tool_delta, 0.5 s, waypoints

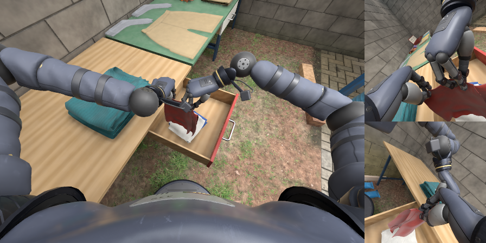R 32 435 314, -28 96 -6, -94 -29 -18, 0, tips 14 36 125, 24 49 125, 6 52 126, -10 42 56, -22 42 51. L -44 435 364, 7 96 28, -22 29 -93, 0, tips 15 -36 125, 24 -50 126, 6 -50 126, -10 -42 56, -22 -42 51. Base. Head 0 60. Camera 1380, 0 87 50, 100 0 0

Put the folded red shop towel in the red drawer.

R514500571502500498500t506537482i494483492m499484491r500500500l500500500 L487538560497499500500t504465483i495517492m498516489r500500500l501500500 B500500500
